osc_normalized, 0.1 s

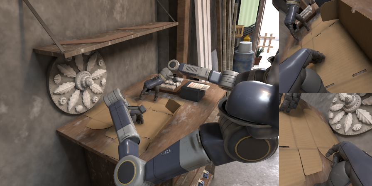R 696 -156 27, 21 18 -96, 50 82 26, 51, tips 15 2 124, 15 91 125, 6 44 74, -10 41 66, -21 39 60. L 556 96 16, 1 -2 -100, -29 96 -2, 96, tips 19 9 122, 21 -106 124, 3 -102 126, -13 -107 122, -28 -104 102. Base. Camera -7 631 559, 63 -65 -42, -73 -68 -6

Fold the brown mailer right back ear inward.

[-0.038, -0.012, -0.004, 0.001, -0.003, -0.012, -0.06, 0.000, 0.000, 0.000, 0.000, 0.000, 0.000, 0.000, 0.000, 0.000, 0.000, 0.000, 0.000, 0.000, 0.000, 0.000, 0.000, 0.002, 0.002, 0.000, 0.000, 0.000, -0.96, -0.008, 0.009, 0.001, 0.000, 0.000, 0.000, 0.000, 0.000, 0.000, 0.000, 0.000, 0.000, 0.000, 0.000, 0.000, 0.000, 0.000, 0.000]
